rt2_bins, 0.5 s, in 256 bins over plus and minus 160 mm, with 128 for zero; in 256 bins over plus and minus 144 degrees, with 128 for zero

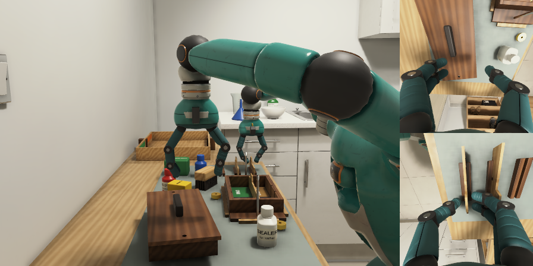R 348 -347 886, -1 0 -100, 100 -1 -1, 19, tips 0 -18 146, 12 17 147, -12 18 147. L 532 195 1000, 1 0 -100, -100 0 -1, 70, tips 0 44 146, 12 -43 147, -12 -43 146. Base. Camera 512 904 1197, 2 -99 -17, -100 -1 -2

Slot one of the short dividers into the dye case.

0 128 128 127 128 128 128 255 128 134 128 128 124 128 128 124 128 128 128 128 128 128 128 113 128 128 128 128 128 128 128 128 128 128 128 128
